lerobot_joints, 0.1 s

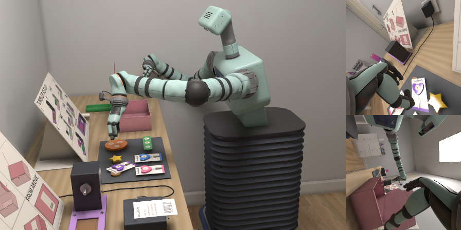R joints 26 50 18 111 145 -84 -54, 487 -246 147, 50 62 -60, -20 76 62, 81, tips 13 -10 103, 18 89 104, 3 90 105. L joints 98 70 -73 82 111 -132 154, 622 391 120, -1 0 -100, -22 -97 0, 17, tips 13 -18 90, 14 -59 91, 5 -37 62. Torso joints 144. Base. Camera 563 1688 690, -11 -93 -36, -99 12 -3
{"right_j1.pos": 26.3, "right_j2.pos": 49.7, "right_j3.pos": 18.0, "right_j4.pos": 110.9, "right_j5.pos": 145.0, "right_j6.pos": -83.5, "right_j7.pos": -54.0, "right_grip.pos": 100, "right_thumb_x.pos": 12.6, "right_thumb_y.pos": -10.4, "right_thumb_z.pos": 103.3, "right_index_x.pos": 17.8, "right_index_y.pos": 89.1, "right_index_z.pos": 104.2, "right_middle_x.pos": 3.4, "right_middle_y.pos": 89.7, "right_middle_z.pos": 105.3, "left_j1.pos": 97.8, "left_j2.pos": 69.6, "left_j3.pos": -73.1, "left_j4.pos": 81.8, "left_j5.pos": 110.8, "left_j6.pos": -131.5, "left_j7.pos": 153.9, "left_grip.pos": 21, "left_thumb_x.pos": 13.5, "left_thumb_y.pos": -17.9, "left_thumb_z.pos": 90.3, "left_index_x.pos": 14.1, "left_index_y.pos": -59.0, "left_index_z.pos": 91.2, "left_middle_x.pos": 5.3, "left_middle_y.pos": -36.6, "left_middle_z.pos": 61.7, "t1.pos": 143.9, "forward.pos": 0.0, "left.pos": 0.0, "turn_left.pos": 0.0}

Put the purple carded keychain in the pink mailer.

{"right_j1.pos": 26.3, "right_j2.pos": 49.7, "right_j3.pos": 18.0, "right_j4.pos": 111.0, "right_j5.pos": 145.0, "right_j6.pos": -83.5, "right_j7.pos": -54.0, "right_grip.pos": 100, "right_thumb_x.pos": 12.6, "right_thumb_y.pos": -10.3, "right_thumb_z.pos": 103.3, "right_index_x.pos": 17.8, "right_index_y.pos": 89.0, "right_index_z.pos": 104.3, "right_middle_x.pos": 3.4, "right_middle_y.pos": 89.6, "right_middle_z.pos": 105.3, "left_j1.pos": 96.3, "left_j2.pos": 70.6, "left_j3.pos": -71.3, "left_j4.pos": 83.3, "left_j5.pos": 108.0, "left_j6.pos": -129.1, "left_j7.pos": 149.5, "left_grip.pos": 34, "left_thumb_x.pos": 12.5, "left_thumb_y.pos": -9.9, "left_thumb_z.pos": 90.3, "left_index_x.pos": 13.1, "left_index_y.pos": -69.0, "left_index_z.pos": 91.2, "left_middle_x.pos": 5.3, "left_middle_y.pos": -36.6, "left_middle_z.pos": 63.2, "t1.pos": 143.9, "forward.pos": 0.1, "left.pos": -0.2, "turn_left.pos": 0.0}
